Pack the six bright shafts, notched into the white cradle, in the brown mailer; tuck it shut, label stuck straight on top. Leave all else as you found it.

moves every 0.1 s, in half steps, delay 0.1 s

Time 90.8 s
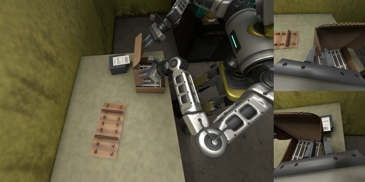C561 R499633402427564478471500596026e575601477 L495633351430564532542501591027e548609264

R509496513 L510496486502502499500
R517490534498500497503e532484524 L516490466502500496500
R524478544492508488500 L519478452506492487500e527480461
R524470549489516479509 L516470447509484477511e522468472
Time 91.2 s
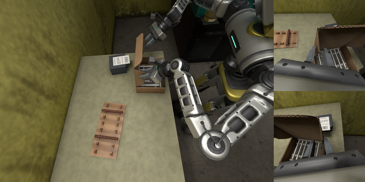C561 R501632405428565477471501596029e578600479 L497632348431565533543499590026e551609261

R515476550487520475500 L506476451509480473500e517474478
R506490546486522474500 L499490453509478470500e512486485
R496494543486522474500 L492494458511478472500
R493498540487522475507 L487498461509478473507
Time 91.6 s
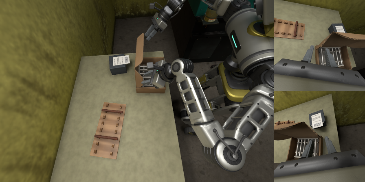C561 R505627415436575480486515598038e584595483 L499627337440575529528485595037e555603255

R487500535487522475500 L480500468509478473500
R478502528487522475500 L475502476511480472500
R467504519486522474500 L465504487512480474500
R459504510486522474507 L456504495510478475507
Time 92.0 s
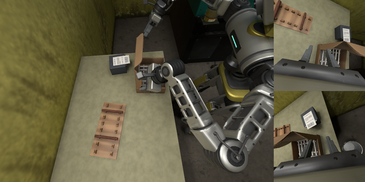C561 R502627423449584481506526596045e582594482 L495627330453584527508474596044e555602255

R454502503487520475500 L453506504509478473500
R455502496487520475500 L454506513508478471500
R461498480487522475500 L463502528509478473500
R469492463487522475507 L474496545509480473507
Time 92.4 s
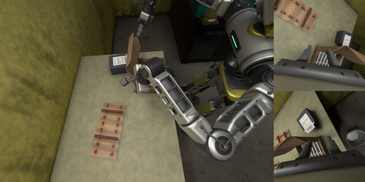C561 R492627424463590478527533590052e572593475 L485627330466590527486467593051e548601263

R475488450488520477500 L484492560508480476500
R479490442489518479500 L489490564509480477500
R486490452491516482500 L492490550507484481500
R491492468492512488500 L495492534504490488500
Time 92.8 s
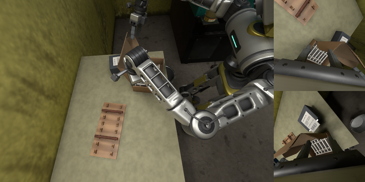C561 R487625413476594474547534581059e560591463 L481625342480594529465465587058e540599277

R495496482 L499496517
L500500504502498499500
hold
L499502498500500500500
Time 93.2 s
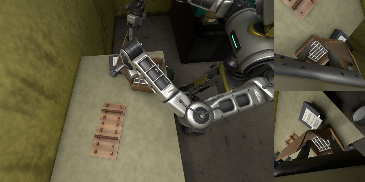C561 R486624409480594472553534578059e558590459 L481624346484594530459466585058e538598282

hold
hold
R497500499500500500500 L500500500
hold
hold
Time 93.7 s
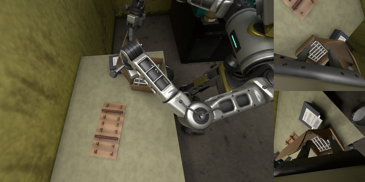C561 R486624409480594472553534578059e558590458 L481624346484594530459466585058e538598282

hold
R502490506 L498494489
R505478511 L495486477
R507470519 L487482473500502500500
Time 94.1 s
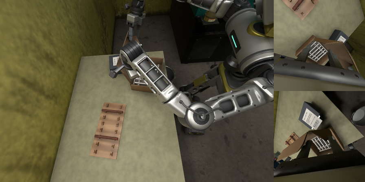C561 R486623410480594472553534578059e558590459 L480623345484594530459466585058e538598282

R508470528 L479482475
R506476543 L471484481500504500500
R505482552 L465484487500506500500
R496490550500504500500 L460488497500508500500
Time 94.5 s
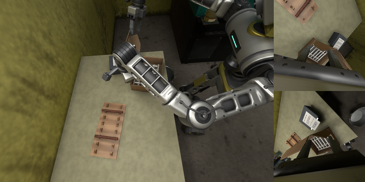C561 R487617417480594472553534578059e560587461 L475620340485594531461466586058e538595282

R485498543500506500500 L458492505500508500500
R470506527499510498500 L458498513500508500500
R459512507499512498500 L461500518500508500500
R462512496500512500500 L468502516500506500500
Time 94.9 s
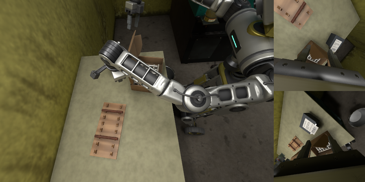C561 R483617425479594473558534574059e560587462 L467618341488594532467466588058e536590293

R472508494500508500500 L476502511500504500500
R488504496500504500500 L487500506
R496502498
hold
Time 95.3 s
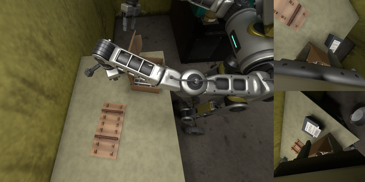C561 R478618424478594474561534571059e557587457 L462618344489594532469466589058e535586305

hold
hold
hold
hold
R507510481 L513510513
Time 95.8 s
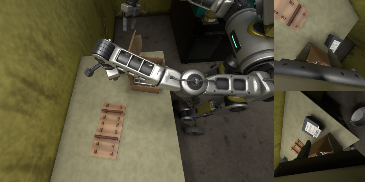C561 R478618424478594474561534571059e557587457 L462618343489594532469466589058e535586305

R514520463 L527520528
R521526451 L539526535
R526524452 L543526534
R534518464501502502500 L545518521499500503500
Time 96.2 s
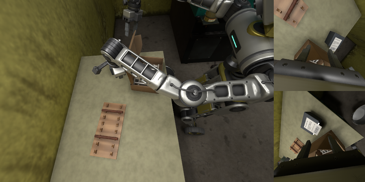C561 R481623415478594474561534571059e557589458 L469623349489594532469466589058e535592298

R539510480502502503500 L545508504498500504500
R543504489504502502500 L544504495498498504500
R544504491504500502500 L545506493499498503500
R544508491503502505500 L544508491499498506500
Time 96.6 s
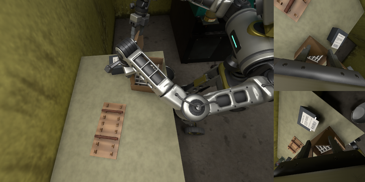C561 R490625411475594477562534571059e561590463 L478625350485594531469466589058e536597288

R546512490503502505500 L545512493497498507500
R541512486505502504500 L544514498497498507500
R534512478505502504500 L539512508499498506500
R521510470502502503500 L532512520499500503500
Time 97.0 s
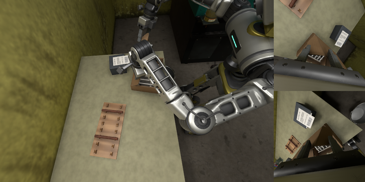C561 R499627408471594480561534571059e565591469 L488627349480593529469466589058e539600279

R511508465501502502500 L523508528498500501500
R508510464501500502500 L522508531498500501500
R512512466502500503500 L524512527499500503500
R520520473502500503500 L528520518499500506500
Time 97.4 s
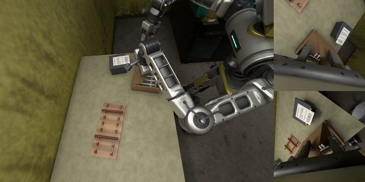C561 R502629402469593483562534571059e564591467 L493629354477593527468466589058e539601279

R525528479503502505500 L530528509499498506500
R527536487504504507500 L530536502498498508500
R528542492504504507500 L528542496498498508500
R525544494504502507500 L524546497498496508500
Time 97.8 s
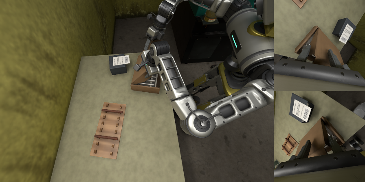C561 R508635399464592487562534571059e564593467 L500635355472592525469466589058e540603277

R521548496506502506500e502512503 L521548496498496508500
R515548498506504506500e500508500 L516548495496498509500
R512546500505504508500e500514500 L510546494496496509500e509516487
R508540505504502507500 L505542492497496507500e508510490
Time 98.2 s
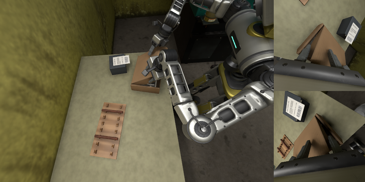C561 R513645398459591492562534571059e565595468 L505645354465591523469466589059e543608273

R504534507504502502500 L500534493498498504500
R500522507503502501500 L498522494
hold
hold
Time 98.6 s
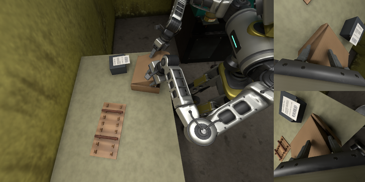C561 R515650399456590494561535571059e566598469 L506650353462590521469466589058e544610271

R497502499
hold
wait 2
R504488502497504495507
R512474507494510490517
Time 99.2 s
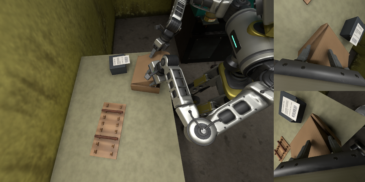C561 R515650399457590494562534571059e566598469 L506650353462590521469466589058e544610272

R520464509490514485500
R523460509487518480509
R519466504485522476500 L500502500
R518476498484522475509
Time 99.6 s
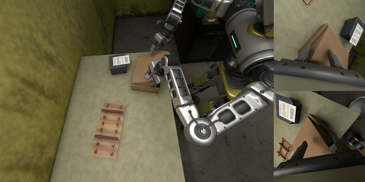C561 R519643401466594491572532562085e567595471 L505650353462590521469466589058e544610272

R516480495484520475500
R516482495485520476507
R513484491485522476500
R511486488485522476509
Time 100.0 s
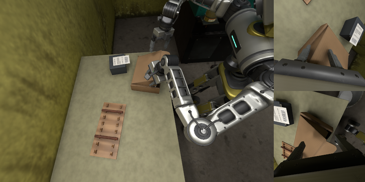C561 R522638400482597484586523545101e568594471 L505650353462590521469466589058e544610272

R511490481483522477500
R511492472483522477500
R507496460485520476500
R506500451485520476500
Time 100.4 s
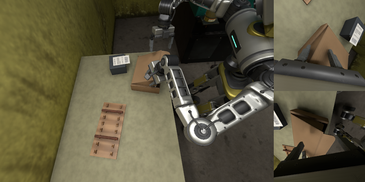C561 R525636396496596474595512527110e566595470 L506650353462590521469466589058e544610272

R506502446483522477500
R505504449483522477500
R502516451487516480500
R499530458490512485500 L497500499500500500510
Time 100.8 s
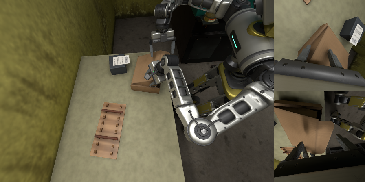C561 R526636385508592462599496511110e562597465 L506650353462590521469466589058e544610272

R497538469 L489486498
R495536484 L477468498500502500500
R496520493 L462460500500510500500
R499508498500500500500 L447462503499518498491
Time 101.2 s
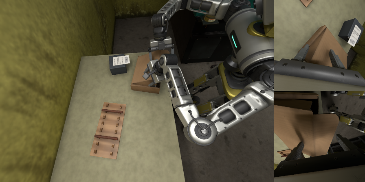C561 R526643378512590458599490506110e559602461 L503647352462590522469466589068e544609272

L442478509500526496500
L443494515501532494490
L446508520501534497500
L445516526501534497488
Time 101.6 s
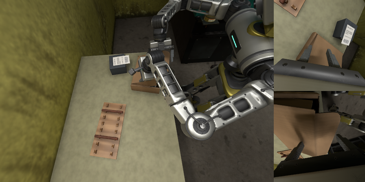C561 R526644377511590458599490506110e559602461 L491642354470591528485467593049e541606276

L443528534501532494500
L442538539501532494493
L449554540501528497500
L461570535500522500500
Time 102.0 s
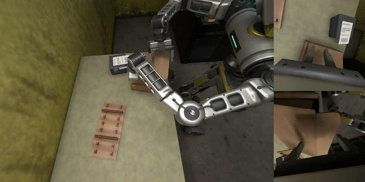C561 R526644377511590458599490506110e559602461 L479648361481592535508466594030e537608289

L480578525500514500500
L498574515
L512552504
L521530499
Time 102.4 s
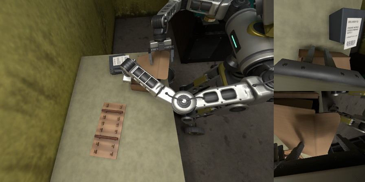C561 R526644377511590458599490506110e559602461 L474663367486592537518465592030e536614299

hold
L504504500
hold
hold
R497506499502500506500e502496503
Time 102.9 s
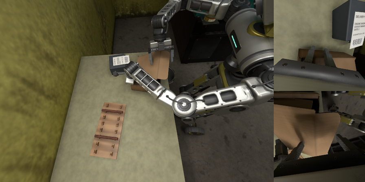C561 R526644377511590458599490506110e559602461 L476667367485592537518466592030e537616297

R494512502501500513488e505492508
R492516503504500521500e509492513
R492520503506500527500e509498511 Le498500501
R488524503507502526500
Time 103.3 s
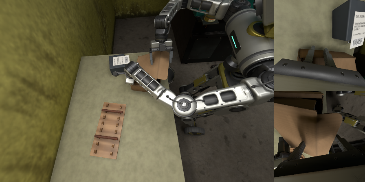C561 R525645378501591459600501506100e560601462 L477667367485592537518466592030e537617297

R483526504506502525500
R479524504505502523500
R476522503506502520494
R478520502504502517500
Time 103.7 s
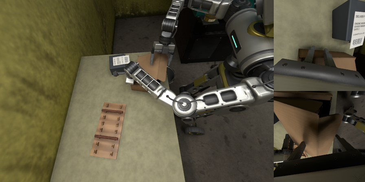C561 R523649378482591463597522506098e562601464 L476667367485592537518466592030e537616297

R481522503503502512500
R476522503503502512500
R477520501503502512493
R483510499
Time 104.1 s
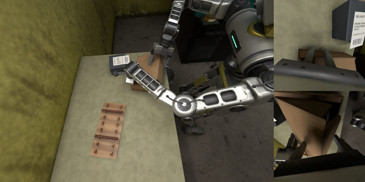C561 R519652379470589465594534507092e562602465 L476667367485592537518466592030e537616297

R487510499501502494490
R492508498498502482500
R499512498496502472500
R501516497496500472500
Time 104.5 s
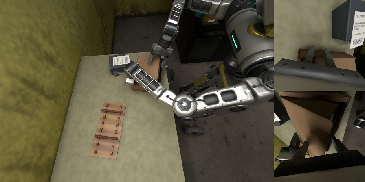C561 R517652379469588465593536507077e562602464 L477667367485592537518466592031e537616297

R501520497498500475500
R501520497498500482500
R501526497498500485500
R502526499499500484500
